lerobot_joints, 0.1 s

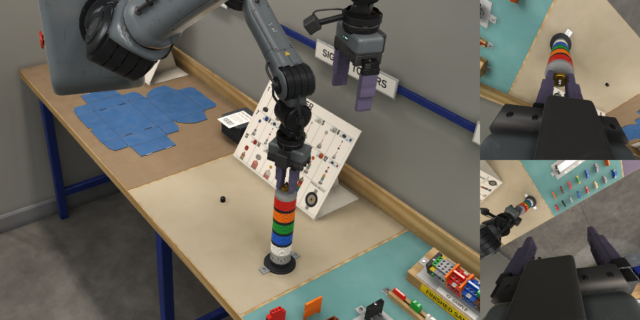R joints -34 137 45 112 -75 34 147, 446 -295 644, 0 0 -100, 0 -100 0, 94. L joints 83 -8 -123 74 -58 2 37, 431 -59 264, 0 0 -100, -68 73 0, 23. Torso joints 734. Base. Camera -47 -1212 1160, 24 80 -55, 96 -28 3
{"right_j1.pos": -33.8, "right_j2.pos": 136.5, "right_j3.pos": 44.6, "right_j4.pos": 111.8, "right_j5.pos": -74.8, "right_j6.pos": 34.2, "right_j7.pos": 147.1, "right_grip.pos": 100, "left_j1.pos": 83.2, "left_j2.pos": -7.6, "left_j3.pos": -122.6, "left_j4.pos": 74.1, "left_j5.pos": -57.6, "left_j6.pos": 1.6, "left_j7.pos": 37.2, "left_grip.pos": 25, "t1.pos": 734.4, "forward.pos": 0.0, "left.pos": 0.0, "turn_left.pos": 0.0}

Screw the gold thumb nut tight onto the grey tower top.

{"right_j1.pos": -33.6, "right_j2.pos": 136.5, "right_j3.pos": 44.7, "right_j4.pos": 111.8, "right_j5.pos": -74.9, "right_j6.pos": 34.4, "right_j7.pos": 147.0, "right_grip.pos": 100, "left_j1.pos": 85.2, "left_j2.pos": -9.2, "left_j3.pos": -125.7, "left_j4.pos": 74.4, "left_j5.pos": -55.3, "left_j6.pos": 4.4, "left_j7.pos": 11.8, "left_grip.pos": 13, "t1.pos": 733.2, "forward.pos": 0.0, "left.pos": 0.1, "turn_left.pos": 0.0}
